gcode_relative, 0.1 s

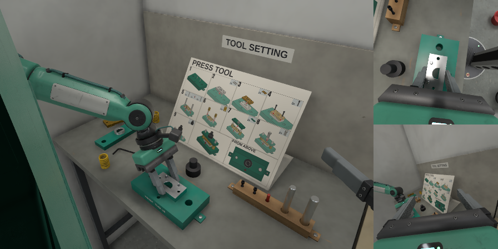R 526 -19 316, 39 92 -7, 92 -40 -5, 110. L 368 312 49, 11 -41 -90, -97 -25 -1, 46. Base. Camera 150 -91 555, 47 68 -56, 82 -57 0

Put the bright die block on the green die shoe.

T2 G91 G1 X0.0 Y0.0 Z0.0 A0.0 B0.0 C0.0 S30.6
